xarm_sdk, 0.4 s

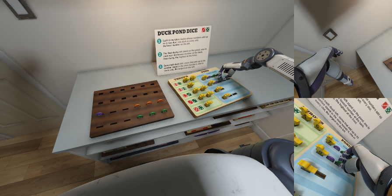R 496 -634 855, 0 0 -100, 99 17 0, 1, tips 15 38 124, 24 55 125, 6 53 126, -10 43 55, -22 42 51. L 607 380 1218, 0 0 -100, -100 0 0, 96, tips 15 12 123, 21 -106 124, 4 -106 125, -13 -107 122, -28 -104 102. Base. Head -15 51. Camera 124 -19 1285, 61 -16 -78, -25 -97 0
right.set_servo_cartesian([496.0, -633.7, 855.0, 180.0, 0.3, 99.7])
right.set_gripper_position(9)
right.move_thumb(15.4, 38.2, 124.4)
right.move_index(24.5, 55.0, 125.3)
right.move_middle(6.3, 53.5, 125.6)
right.move_ring(-10.1, 43.4, 55.5)
right.move_little(-21.8, 41.6, 50.7)
left.set_servo_cartesian([606.9, 380.3, 1217.8, 180.0, 0.0, -90.0])
left.set_gripper_position(850)
left.move_thumb(15.1, 12.0, 123.1)
left.move_index(21.1, -105.7, 124.2)
left.move_middle(4.0, -106.2, 125.3)
left.move_ring(-12.5, -106.9, 121.5)
left.move_little(-28.1, -104.4, 102.2)
base.move(0.0, 0.0, 0.0)
head.move(-14.6, 51.2)

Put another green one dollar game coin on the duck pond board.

right.set_servo_cartesian([495.9, -633.8, 843.2, 180.0, 0.3, 99.6])
right.set_gripper_position(0)
right.move_thumb(15.4, 52.2, 119.3)
right.move_index(23.0, 49.0, 123.2)
right.move_middle(5.6, 44.8, 121.3)
right.move_ring(-10.4, 42.8, 55.5)
right.move_little(-21.4, 41.6, 50.7)
left.set_servo_cartesian([606.8, 380.5, 1217.8, 180.0, 0.0, -90.0])
base.move(0.0, -0.1, 0.0)
